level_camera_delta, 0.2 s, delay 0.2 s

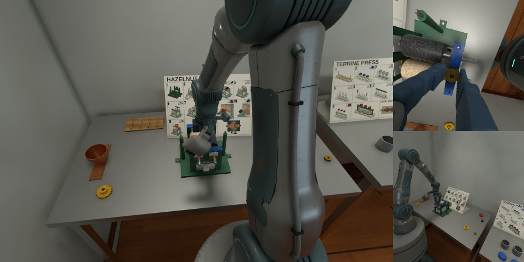R 23 558 517, 0 100 0, 4 0 -100, 27. Base. Camera 713, -1 67 74, 100 2 0

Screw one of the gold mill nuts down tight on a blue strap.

R489500505500612501473 B500500500
